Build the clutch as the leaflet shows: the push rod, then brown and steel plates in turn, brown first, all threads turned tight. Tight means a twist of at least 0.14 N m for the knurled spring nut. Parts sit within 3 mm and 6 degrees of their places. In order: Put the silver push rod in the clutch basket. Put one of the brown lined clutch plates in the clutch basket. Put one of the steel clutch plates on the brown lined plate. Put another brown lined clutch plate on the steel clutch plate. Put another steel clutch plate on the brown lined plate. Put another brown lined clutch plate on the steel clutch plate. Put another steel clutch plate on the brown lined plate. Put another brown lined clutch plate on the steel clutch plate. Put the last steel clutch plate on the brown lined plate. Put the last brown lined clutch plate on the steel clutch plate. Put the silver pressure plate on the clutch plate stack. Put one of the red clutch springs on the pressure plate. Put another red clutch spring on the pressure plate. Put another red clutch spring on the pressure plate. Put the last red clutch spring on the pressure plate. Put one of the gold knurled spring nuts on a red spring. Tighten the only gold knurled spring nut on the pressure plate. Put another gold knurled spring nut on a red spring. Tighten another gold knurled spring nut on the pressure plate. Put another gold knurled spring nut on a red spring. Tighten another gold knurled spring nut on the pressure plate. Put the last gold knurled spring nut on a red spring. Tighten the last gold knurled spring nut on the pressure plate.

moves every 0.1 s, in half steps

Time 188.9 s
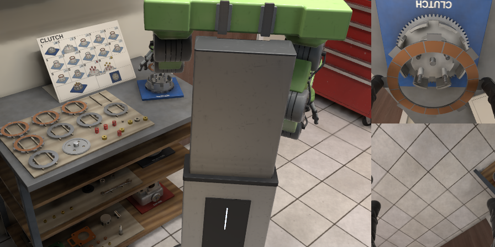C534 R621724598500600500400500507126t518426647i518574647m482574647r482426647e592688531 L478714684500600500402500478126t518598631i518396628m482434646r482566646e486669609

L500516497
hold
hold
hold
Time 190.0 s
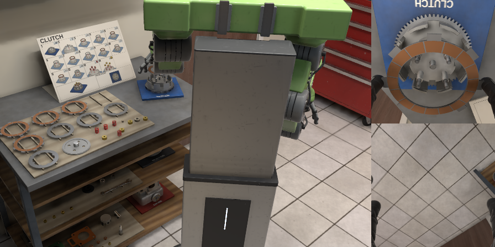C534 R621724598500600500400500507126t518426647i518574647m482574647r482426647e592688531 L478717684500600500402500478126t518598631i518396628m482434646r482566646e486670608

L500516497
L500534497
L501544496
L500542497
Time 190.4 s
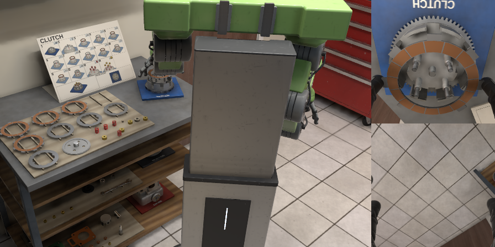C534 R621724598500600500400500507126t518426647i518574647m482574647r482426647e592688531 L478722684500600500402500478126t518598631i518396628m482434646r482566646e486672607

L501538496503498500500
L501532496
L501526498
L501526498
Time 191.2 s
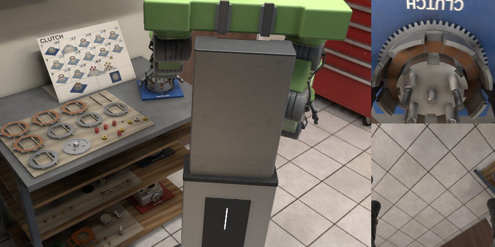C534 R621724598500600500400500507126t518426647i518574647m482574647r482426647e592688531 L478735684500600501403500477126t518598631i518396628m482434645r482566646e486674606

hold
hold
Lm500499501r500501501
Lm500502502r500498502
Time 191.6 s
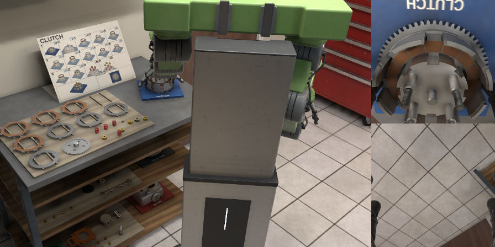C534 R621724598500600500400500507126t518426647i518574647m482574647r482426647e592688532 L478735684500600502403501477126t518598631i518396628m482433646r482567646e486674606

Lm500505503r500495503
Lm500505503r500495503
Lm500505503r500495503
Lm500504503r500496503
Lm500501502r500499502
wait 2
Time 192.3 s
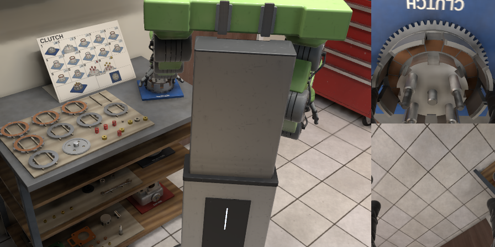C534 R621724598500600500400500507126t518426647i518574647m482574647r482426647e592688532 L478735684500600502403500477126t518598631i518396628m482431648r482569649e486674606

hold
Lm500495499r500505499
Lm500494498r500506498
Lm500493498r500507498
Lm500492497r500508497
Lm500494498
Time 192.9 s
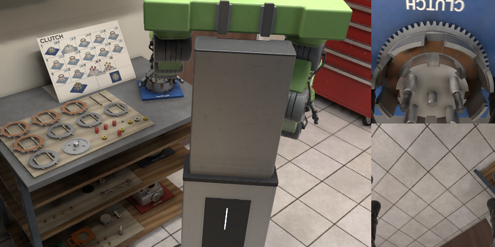C534 R621724598500600500400500507126t518426647i518574647m482574647r482426647e592688532 L478735683500600501403500477126t518598631i518396628m482423646r482577646e486674606

Lm500498499r500502499
Lm500501500
Lm500500499
Lm500501500
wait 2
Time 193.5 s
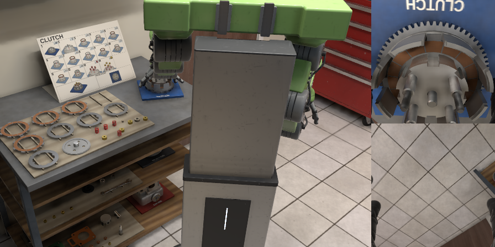C534 R621724598500600500400500507126t518426647i518574647m482574647r482426647e592688531 L478735683500600501403500477126t518598631i518396628m482422645r482578645e486674606

L500482497
L500464497498500499500
L501452498
L501448498
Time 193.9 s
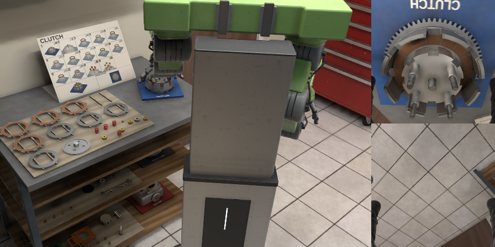C534 R621724598500600500400500507126t518426647i518574647m482574647r482426647e592688531 L478728683501600501403501477126t518598631i518396628m482422645r482578645e486673606

L500446497499500502500
L498444496
L494442491499502502500
L486438482500504500500
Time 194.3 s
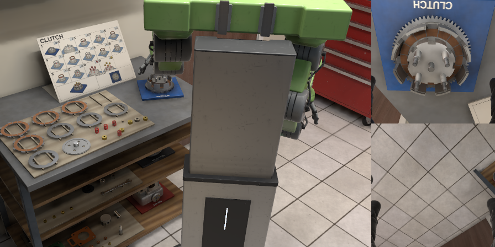C534 R621724598500600500400500507126t518426647i518574647m482574647r482426647e592688531 L477717683500600501402500478126t518598631i518396628m482422645r482578645e486671607

L465446457500506500500
L442460433498510499500
L430476417497510500500
L425488413497510500500
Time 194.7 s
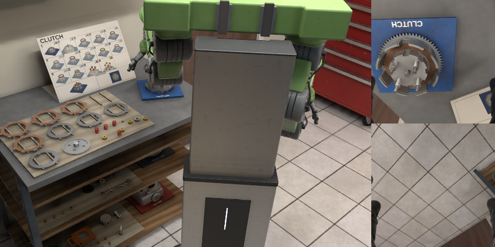C534 R621724598500600500400500507126t518426647i518574647m482574647r482426647e592688531 L465709670500600502401500484126t518598631i518396628m482422645r482578645e481675600

L424498410497512500500
L424504410496512499500
L424510410497512500500
L425516413497510500500
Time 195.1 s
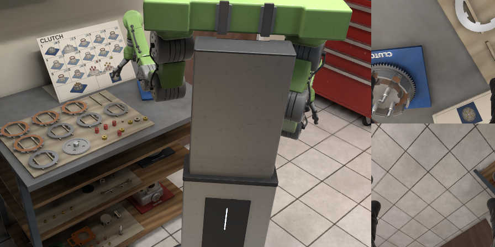C534 R621724598500600500400500507126t518426647i518574647m482574647r482426647e592688532 L450711652500600501400500492126t518598631i518396628m482422645r482578645e476676586

L425522413497510500500
L426528414497512500500
L432540421497512500500
L442550430497510500500
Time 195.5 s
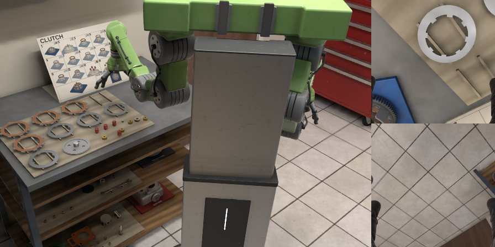C534 R621724598500600500400500507126t518426647i518574647m482574647r482426647e592688532 L437716637501600501400501499126t518598631i518396628m482422645r482578645e473680575

L456556448497508500500
L473558466499506502500
L487548483499504502500
L496536492
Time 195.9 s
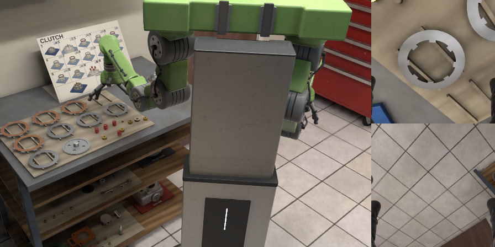C534 R621724598500600500400500507126t518426647i518574647m482574647r482426647e592688532 L430727630500600499400501504126t518598631i518396628m482422645r482578645e472687570

L500518497
Le508462486
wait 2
Le507458488
Le507458488
Le508458489
Le508458489
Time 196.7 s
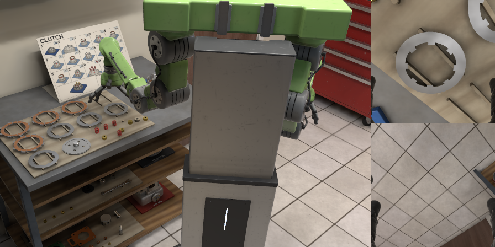C534 R621724598500600500400500507126t518426647i518574647m482574647r482426647e592688532 L430730630500600499400500504126t518598631i518396628m482422645r482578645e472689569

Le508458489
Le508458489
Le508458489
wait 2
L506512499502504501500
L507524500
L506530499501504498500
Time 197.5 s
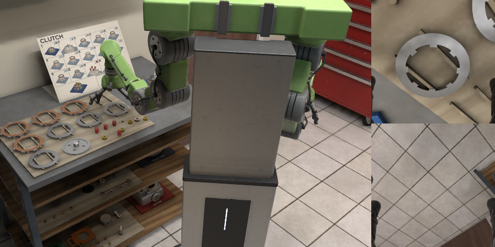C534 R621724598500600500400500507126t518426647i518574647m482574647r482426647e592688532 L431733630500600499400500506126t518598631i518396628m482422645r482578645e473690569

L503526500
L501524498
L501520498502500501500
L502518497
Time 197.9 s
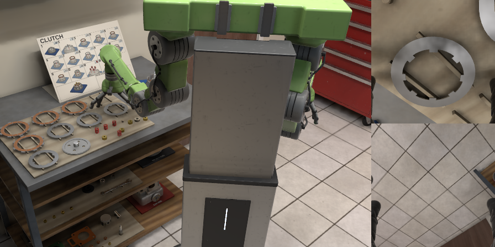C534 R621724598500600500400500507126t518426647i518574647m482574647r482426647e592688532 L431738630500600500400500506126t518598631i518396628m482422645r482578645e473692568

L502514497
L501508498
hold
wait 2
Lm500501499r500501498
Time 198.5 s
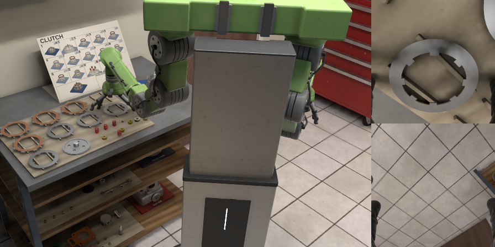C534 R621724598500600500400500507126t518426647i518574647m482574647r482426647e592688532 L431740630500600500400500506126t518598631i518396628m482422645r482578645e473693568

hold
Lm500502500r500500499
Lm500504501r500496501
Lm500506502r500494502
Lm500505501
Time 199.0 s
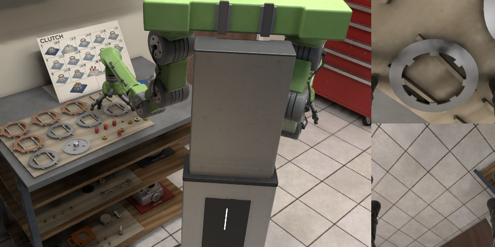C534 R621724598500600500400500507126t518426647i518574647m482574647r482426647e592688532 L431740630500600500400500506126t518598631i518396628m482427646r482576645e473693568

Lm500504501r500495501
Lm500504500r500496501
Lm500504500r500496500
Lm500504500r500496500
Lm500505500r500496500
Lm500505500r500495500
Lm500506500r500494500
Lm500506500r500494500
Lr500494500
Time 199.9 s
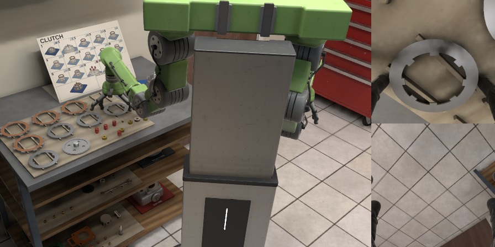C534 R621724598500600500400500507126t518426647i518574647m482574647r482426647e592688532 L431740630500600500400500506126t518598631i518396628m482441646r482561646e473693568

Lr500495500
Lm500504500r500492500
Lm500506501r500490501
Lm500508501r500488501
Lm500510501r500487502
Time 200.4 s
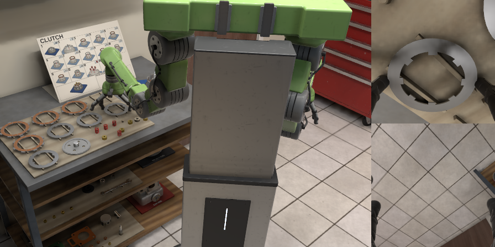C534 R621724598500600500400500507126t518426647i518574647m482574647r482426647e592688532 L431740630500600500400500506126t518598631i518396628m482440646r482559646e473693568

Lm500513502r500488502
Lm500514502
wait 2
L500498497
hold
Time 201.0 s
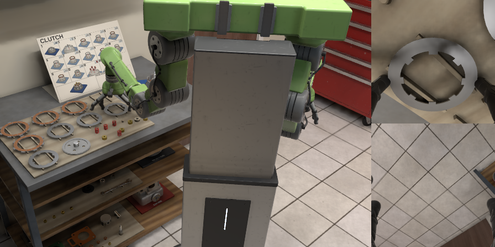C534 R621724598500600500400500507126t518426647i518574647m482574647r482426647e592688532 L431740630500600500400500507126t518598631i518396628m482441646r482559647e473693568

hold
L501496498
L501494498
L501492498
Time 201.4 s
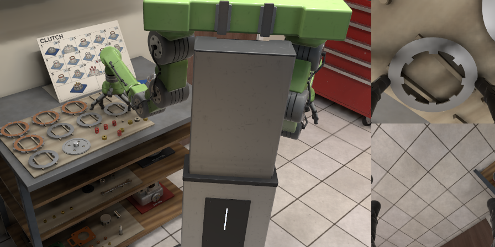C534 R621724598500600500400500507126t518426647i518574647m482574647r482426647e592688532 L431739630500600500400500506126t518598631i518396628m482441647r482559647e473693568

L501488498
L501486498
hold
hold
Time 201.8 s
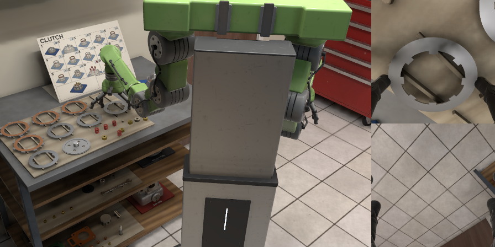C534 R621724598500600500400500507126t518426647i518574647m482574647r482426647e592688532 L431738630500600500400500506126t518598631i518396628m482441647r482559647e473692568

hold
L501480498
L503460500
L505440504500498500500
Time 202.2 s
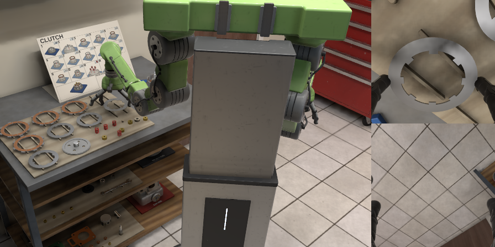C534 R621724598500600500400500507126t518426647i518574647m482574647r482426647e592688532 L431733630500600500400500506126t518598631i518396628m482441647r482559647e473691568

L511428508500496500500
L526420526500492500500
L541420545500490500500
L556430563500488500500
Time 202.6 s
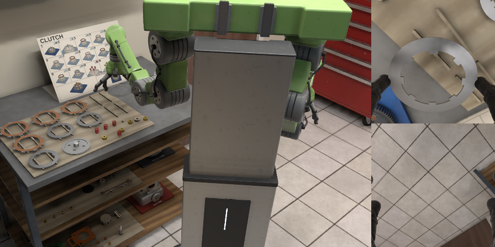C534 R621724598500600500400500507126t518426647i518574647m482574647r482426647e592688532 L436719635500600501400500501126t518598631i518396628m482441647r482559647e473683573

L566446573498488499500
L573460580498490499500
L573470583500490500500
L575478584502488501500
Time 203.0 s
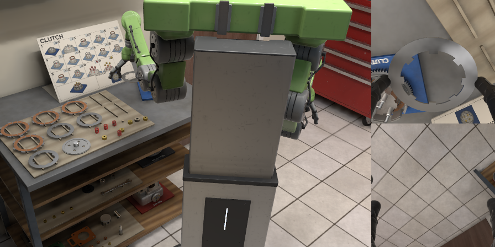C534 R621724598500600500400500507126t518426647i518574647m482574647r482426647e592688532 L452710654500600499400499492126t518598631i518396628m482441647r482559647e476675585

L576482582503488500500
L576488582501490498500
L576494582501490498500
L572502582503488500500
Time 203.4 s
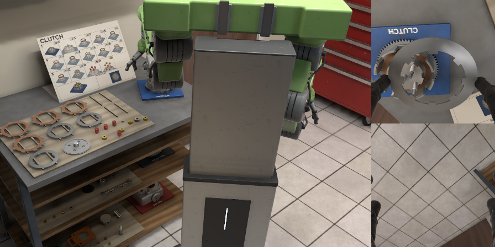C534 R621724598500600500400500507126t518426647i518574647m482574647r482426647e592688532 L467708671500600498401500484126t518598631i518396628m482441647r482559647e480672599

L568512577503490500500
L555524560503492500500
L541534542504492501500
L522536521
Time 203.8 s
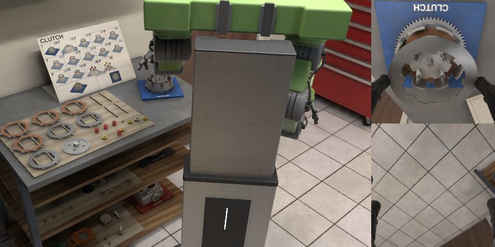C534 R621725598500600500400500507126t518426647i518574647m482574647r482426647e592688531 L478714683499600498402499478126t518598631i518396628m482441647r482559647e486668608

L507530507
L498518499
hold
L500500497
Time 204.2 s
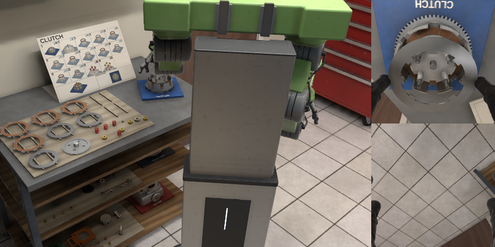C534 R621724598500600500400500507126t518426647i518574647m482574647r482426647e592688531 L478717684500600500402499478126t518598631i518396628m482441647r482559647e486669608

hold
L500500497
L498508499498500499500
L498518503495502496500
L498524503
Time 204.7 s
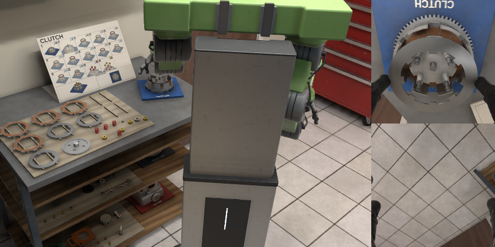C534 R621724598500600500400500507126t518426647i518574647m482574647r482426647e592688531 L478719684501600498402500478126t518598631i518396628m482441647r482559647e486668609

L498526499
L501526496
L501522496
L501518496510498503500
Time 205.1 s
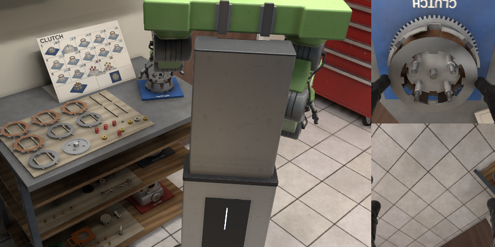C534 R621724598500600500400500507126t518426647i518574647m482574647r482426647e592688531 L478725684501600497402501479126t518598631i518396628m482441647r482559647e486669609

L502514494521500505500
L501512491525500506500
L500508493522500504500
L501508496513500502500
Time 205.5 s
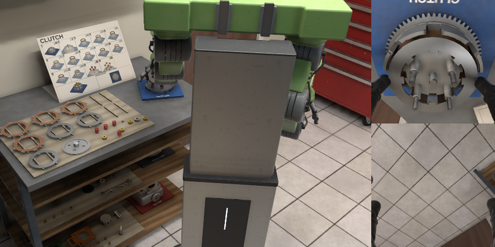C534 R621724598500600500400500507126t518426647i518574647m482574647r482426647e592688531 L478728684498599512402501478126t518598631i518396628m482441647r482559647e487680600

L501504498
L501504498
hold
L498502499
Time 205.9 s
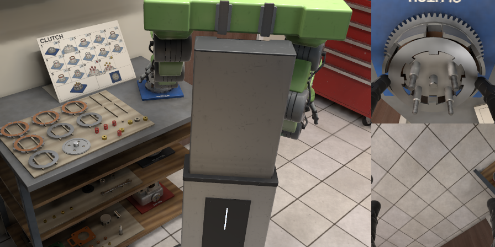C534 R621725598500600500400500507126t518426647i518574647m482574647r482426647e592688532 L478729684497599514402501479126t518598631i518396628m482441647r482559647e487681599

hold
L501502498
L500502500
L500504500497500500500
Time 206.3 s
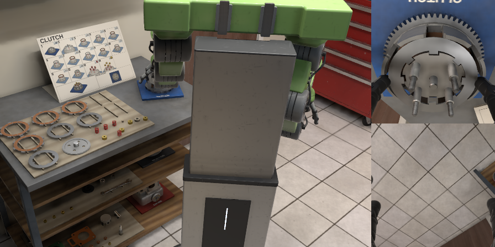C534 R621724598500600500400500507126t518426647i518574647m482574647r482426647e592688532 L478730684497599514402500478126t518598631i518396628m482441647r482559646e487681599

L500502500494500498500
L499502502490500497500m500502500r500497500
L499502502485500497500m500503500r500496500
L499500502481502496500m500505500r500495500
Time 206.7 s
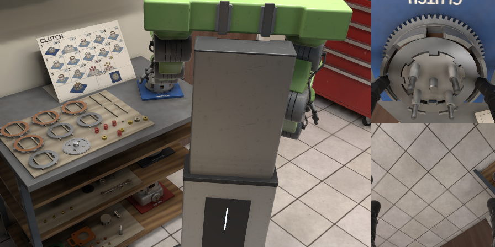C534 R621724598500600500400500507126t518426647i518574647m482574647r482426647e592688532 L478730684498600507402500478126t518598631i518396628m482440646r482560646e487677603

L499498502479502495500m500507500r500493500
L499500502m500509501r500491501
L500504500m500510501r500489502
hold
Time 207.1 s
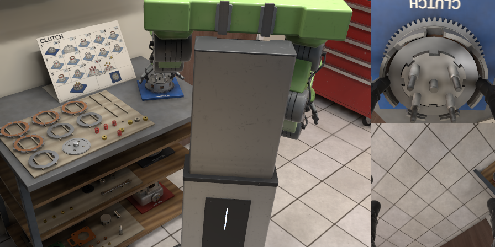C534 R621724598500600500400500507126t518426647i518574647m482574647r482426647e592688532 L478731684501600498402500478126t518598631i518396628m482441646r482560646e486670609

L498500499500500500500
L498500499
hold
Lm500496501r500503501
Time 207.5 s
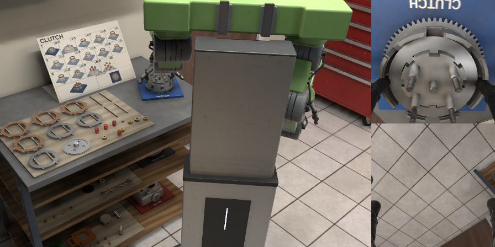C534 R621724598500600500400500507126t518426647i518574647m482574647r482426647e592688532 L478731684501600498402500478126t518598631i518396628m482441646r482560646e486670609

Lm500501502r500498502
Lm500504503r500495503
Lm500505503r500495503
Lr500495503
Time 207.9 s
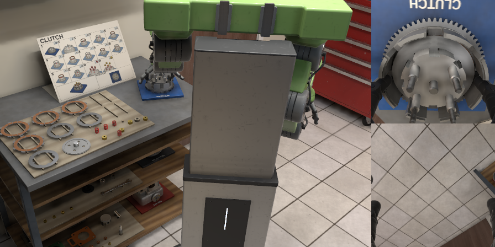C534 R621724598500600500400500507126t518426647i518574647m482574647r482426647e592688532 L478731684501600498402500478126t518598631i518396628m482442648r482559648e486670609

Lm500499501r500499502
Lm500493499r500505500
Lm500487497r500512497
Lm500485496r500515496
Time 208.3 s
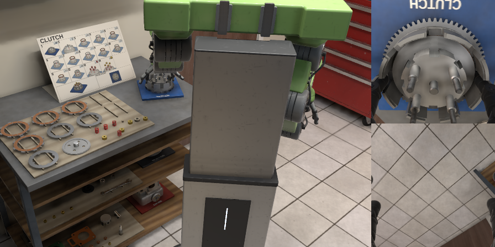C534 R621724598500600500400500507126t518426647i518574647m482574647r482426647e592688532 L478731684501600498402500478126t518598631i518396628m482438649r482561650e486670609

Lm500486495r500515495
Lm500493498r500514495
Lm500498500r500507498
Lr500501500
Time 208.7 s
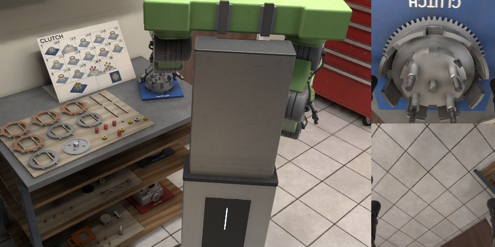C534 R621724598500600500400500507126t518426647i518574647m482574647r482426647e592688531 L478731684501600498402500478126t518598631i518396628m482426645r482578644e486670609

Lm500500501
Lr500497502
L501488498r500498501
L501472498
L500456497
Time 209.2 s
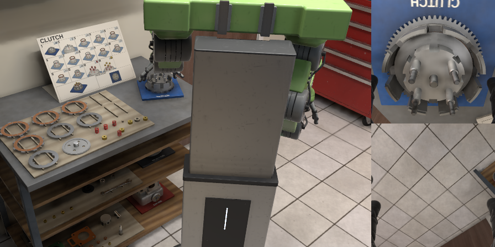C534 R621724598500600500400500507126t518426647i518574647m482574647r482426647e592688531 L478728684501600498402500478126t518598631i518396628m482425646r482575646e486669609

L500450497
L496448495
L493452490
L476464472498504499500
